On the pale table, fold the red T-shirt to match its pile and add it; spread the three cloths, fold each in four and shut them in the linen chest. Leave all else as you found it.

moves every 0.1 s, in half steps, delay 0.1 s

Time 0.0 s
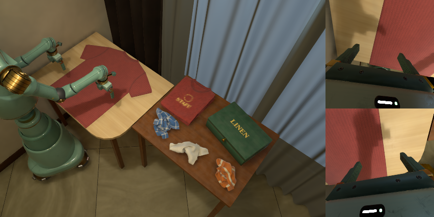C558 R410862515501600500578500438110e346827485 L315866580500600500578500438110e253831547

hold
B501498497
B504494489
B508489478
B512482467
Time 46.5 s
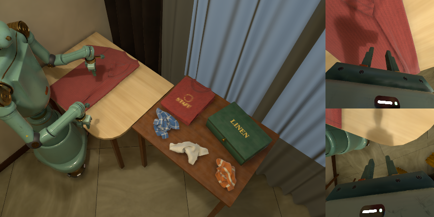C558 R383873453500600500599500488033e324836414 L381873566502600500508500400034e311841567

R566496449488468495500e531492513 L470500425500530500500
R566496451488468495500e529492517 L470500423498530500500
R566496453488468495500e531490517 L468500423498530502500
R566496457490470494500e531490517 L470500425498528500500
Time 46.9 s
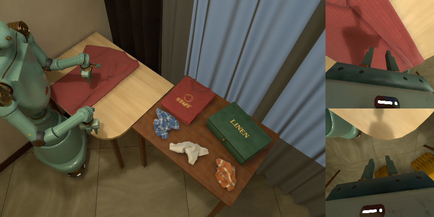C558 R397872442503600493599498512033e331834416 L375873550501600501485501401034e307842560

R570496459490468494500e531490525 L468500425500528500500
R570494461488468495500e531490531 L468500423500530500500
R568494463488468493500e533486528 L466500423500530502500
R568496465488468493500e533484528 L464500426498528502500
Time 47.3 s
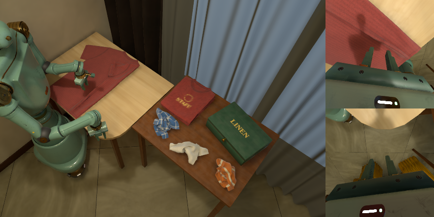C558 R413871431509599486592497538033e340831422 L367873531501600501461501408034e302843553

R571496467488468495500 L464498424498530500500
R571494471488468495500e541476524 L462498424500530500500e495500488
R573494473490468492500e541472528 L462500422500530500500e504500494
R571496477490470492500 L462500426498528500500e508498494
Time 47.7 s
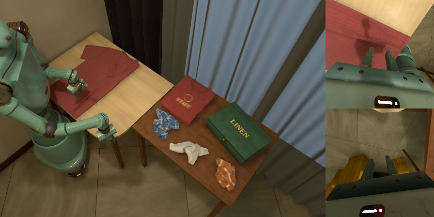C558 R429871424516597481580498559033e349825428 L359873515500600501442501419034e301843550

R557494483490476494500e535472518 L469500441498522500500e514498499
R540494490494484496500e523480521 L480500461498514502500e518498507
R522496497496490496500 L489500480498508502500e514498507
hold
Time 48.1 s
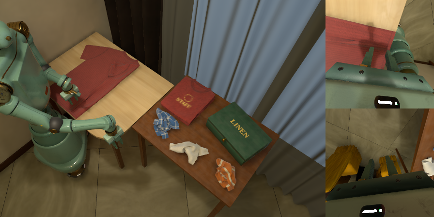C558 R440870421521595479570500571033e355820431 L354873503500600500431500428034e304843550

L498498500500500500500
hold
hold
hold
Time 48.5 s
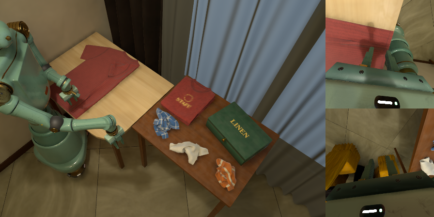C558 R440870421522595478569500572033e355820431 L353873503500600500430500428034e304843550

Le513500513
L500500500e519498521
Le513498513
hold
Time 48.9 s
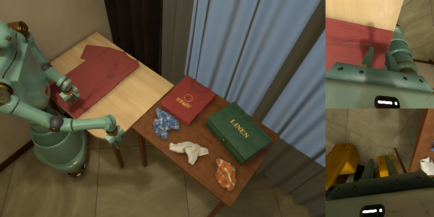C558 R440870421522595478569500572033e355820431 L353873503500600500430500428034e306842552

hold
hold
B500500504
B500501510
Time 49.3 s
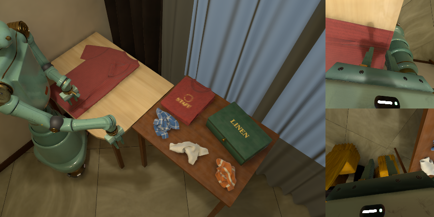C558 R440870421522595478569500572033e355820431 L354873503500600500430500428034e307842553

B500501516
B500501523
B500501529
B500502536
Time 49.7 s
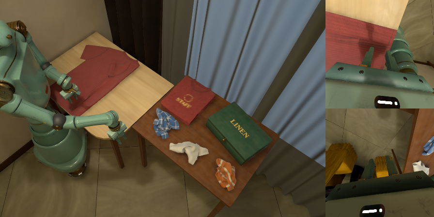C558 R445870432524595480564500577033e359820437 L353873508500600500436500423034e303842555

B501502542
B501502548
B500502552
B500503558
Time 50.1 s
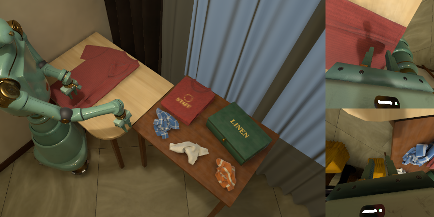C558 R453870456526595483553500585033e367820448 L351873519500600500447500415034e295842557

B500503564
B501503567
B501503572
B500504575
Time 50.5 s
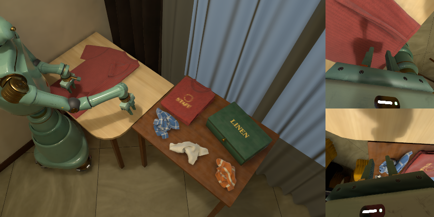C558 R457870487529595488538500593033e373820462 L346873531500600500462500407034e286842559

B500504578
B501504580
B501504582
B500504584
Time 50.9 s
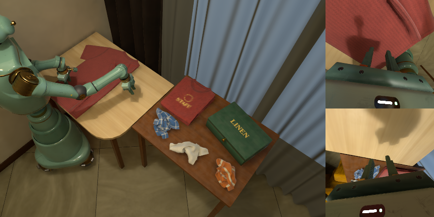C558 R454870535531595496511500599033e380820492 L335873548500600500488500401034e267842559

B500504584
B501504585
B501504584
B500504586
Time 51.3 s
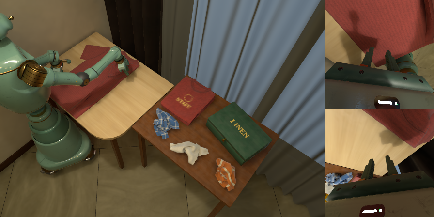C558 R441870573531595503489500599033e379820511 L322873559500600500511500401034e256842556

B500504584
B501503582
B501503579
B500504578
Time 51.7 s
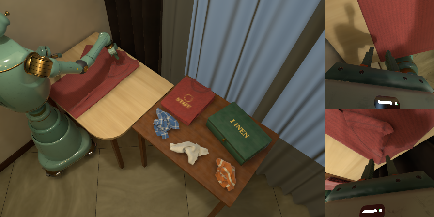C558 R414870615529595512462500592033e370820541 L304873569500600500538500407034e239842546

B500504574
B501503571
B501503566
B500503561
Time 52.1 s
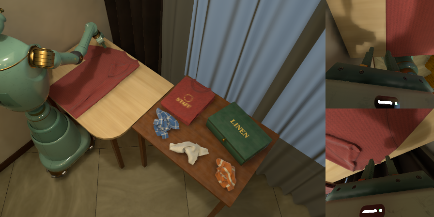C558 R386870641526595518443500582033e359820560 L288873573500600500557500418034e230842537

B500503556
B500502551
B500502547
B501502540
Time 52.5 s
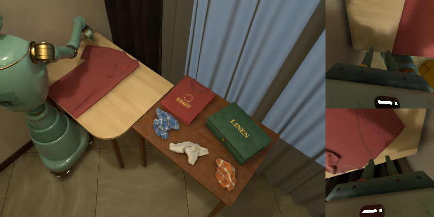C558 R362870656523595522431500572033e348820572 L276873573500600500569500428034e225842528

B501502534
B500501528
B500501521
B500501515
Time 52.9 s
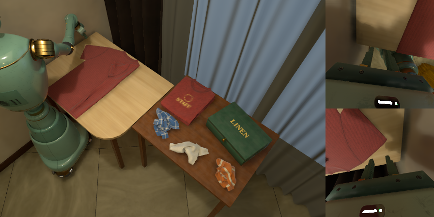C558 R347870663521595523425500566033e341820578 L269873573500600500575500434034e222842524

B500500509
hold
hold
hold
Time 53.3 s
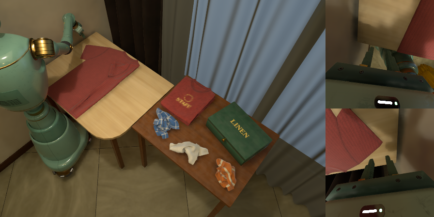C558 R345870664520595524424500565033e340820579 L268873573500600500576500435034e222842523

hold
hold
R500502500e492504500 L500502500
R500516500e474518499 L500514500e500516500
R498532498e460538498 L500532498e500532500
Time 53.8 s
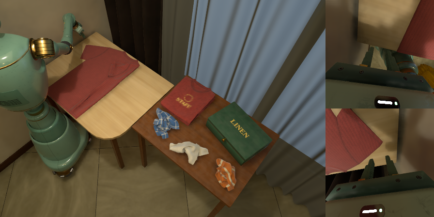C558 R345870664520595524424500565033e338822579 L268874573500600500576500435034e222844523

R498546498e456548500 L500546498e496542502
R500554500e458546502 L500554500e490544504
R500550500e466542504 L500548500e492542504
R500540498e474542503 L500538500e500542502
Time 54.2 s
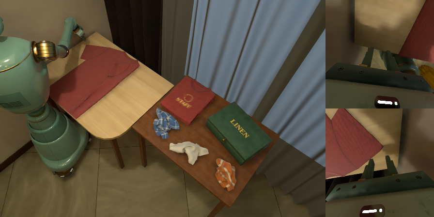C558 R345880664520595524424500565033e331830578 L268883572500600500576500435034e221850523

R500536498e474542503 L500538500e500542502
R500536500e474540503 L500538500e502542502
R500532500e472540505 L500532500e506542500
R500520500e470536505 L500522500e516542493
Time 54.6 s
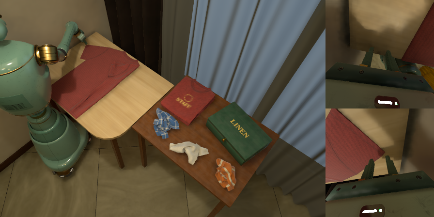C558 R345890664520595524424500565033e323841579 L268892573500600500576500435034e221862523

Re476516505
R500498498 L500500498
hold
hold
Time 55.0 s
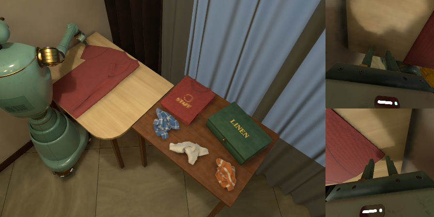C558 R345891664520595524424500565033e320843580 L268894572500600500576500435034e223865522

hold
R502506502
R506510502
R510518504500502500500
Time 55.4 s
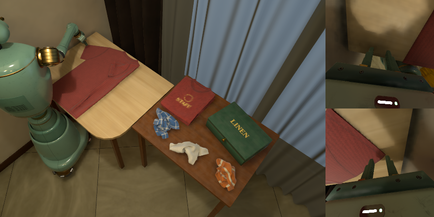C558 R345892664520595524424500565033e321843580 L268894572500600500576500435034e223865522

R514524505
R516526507500502500500
R514524507
R510520504500502500500
